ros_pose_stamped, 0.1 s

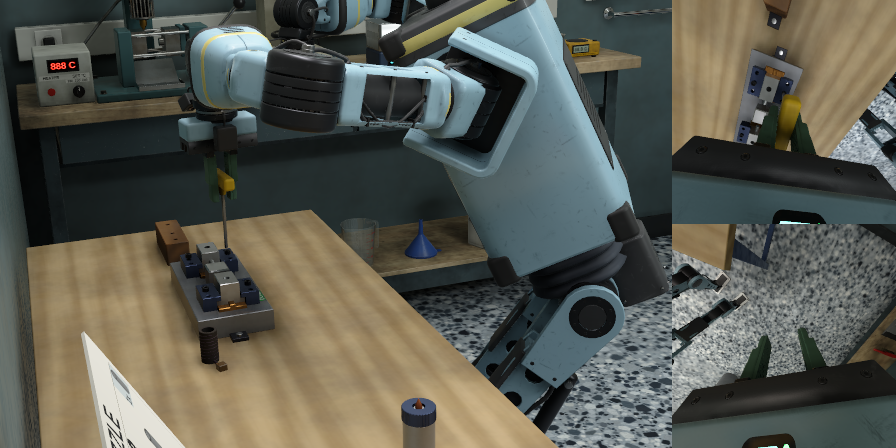R 441 -257 165, 0 -1 -100, 91 -42 0, 39. L 427 297 157, 0 0 -100, -79 -61 0, 18. Base. Camera -73 1671 587, 21 -92 -32, -98 -21 -4
right_pose: {position: {x: 0.4414, y: -0.2569, z: 0.1650}, orientation: {x: 0.843, y: 0.537, z: -0.001, w: 0.002}}
right_gripper: {position: 0.0387}
left_pose: {position: {x: 0.4270, y: 0.2969, z: 0.1567}, orientation: {x: 0.897, y: -0.441, z: 0.002, w: 0.001}}
left_gripper: {position: 0.0176}
base: {forward: 0.0000, left: 0.0000, turn_left: 0.000}

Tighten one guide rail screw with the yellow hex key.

right_pose: {position: {x: 0.4417, y: -0.2569, z: 0.1649}, orientation: {x: 0.843, y: 0.537, z: -0.001, w: 0.002}}
left_pose: {position: {x: 0.4271, y: 0.2971, z: 0.1562}, orientation: {x: 0.977, y: -0.212, z: 0.002, w: 0.000}}
left_gripper: {position: 0.0124}
base: {forward: 0.0000, left: 0.0001, turn_left: 0.000}
